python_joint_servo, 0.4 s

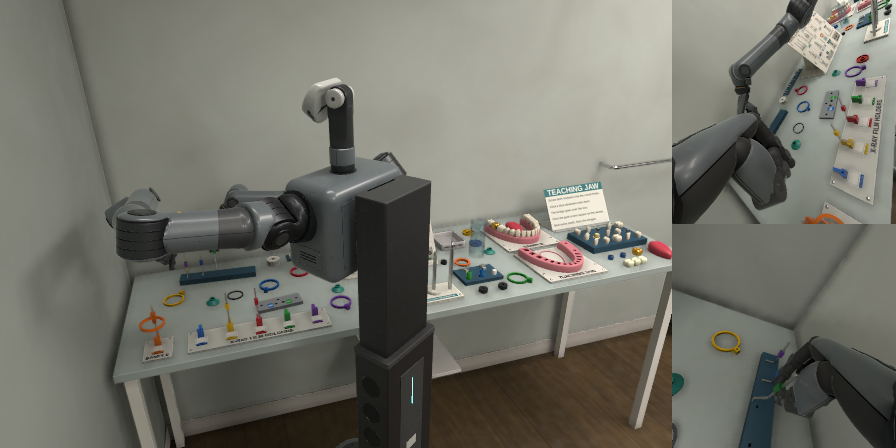R joints 56 20 -47 64 56 -56 9, 703 10 978, -10 11 -99, 81 58 -2, 0, tips 15 37 123, 24 56 124, 6 45 64, -13 42 57. L joints 27 102 -29 120 127 -55 -49, 468 300 1106, -1 1 -100, -35 94 1, 0, tips 24 -43 81, 23 -47 124, 6 -44 75, -13 -40 67. Torso joints 767. Base. Camera -753 868 1754, 64 -66 -40, -73 -68 -4
right.servo_j([0.973, 0.345, -0.822, 1.113, 0.973, -0.970, 0.160])
right.gripper.move(0.000)
right.move_thumb(0.015, 0.037, 0.123)
right.move_index(0.024, 0.056, 0.124)
right.move_middle(0.006, 0.045, 0.064)
right.move_ring(-0.013, 0.042, 0.057)
left.servo_j([0.477, 1.786, -0.513, 2.093, 2.221, -0.957, -0.856])
left.gripper.move(0.000)
left.move_thumb(0.024, -0.043, 0.081)
left.move_index(0.023, -0.047, 0.124)
left.move_middle(0.006, -0.044, 0.075)
left.move_ring(-0.013, -0.040, 0.067)
torso.move(0.767)
base.move(0.000, 0.000, 0.000)

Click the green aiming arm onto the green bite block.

right.servo_j([0.899, 0.374, -0.864, 1.437, 0.940, -1.094, 0.242])
right.move_thumb(0.021, 0.059, 0.114)
right.move_index(0.022, 0.035, 0.114)
right.move_ring(-0.013, 0.041, 0.057)
left.servo_j([0.477, 1.785, -0.513, 2.092, 2.220, -0.956, -0.857])
left.move_thumb(0.024, -0.044, 0.080)
left.move_index(0.023, -0.048, 0.124)
